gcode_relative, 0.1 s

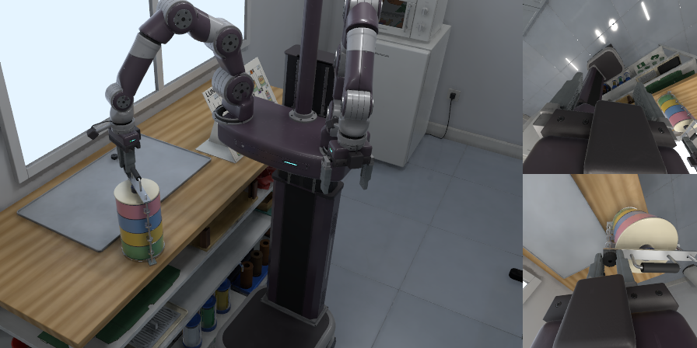R 374 -356 266, 0 0 -100, 30 95 0, 25. L 270 283 387, 1 0 -100, 71 -71 0, 94. Base. Camera 1352 652 1174, -72 -41 -56, -51 86 4

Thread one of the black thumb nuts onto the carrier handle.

T1 G91 G1 X0.0 Y-0.1 Z-1.0 A0.1 B0.0 C11.9 S40.0
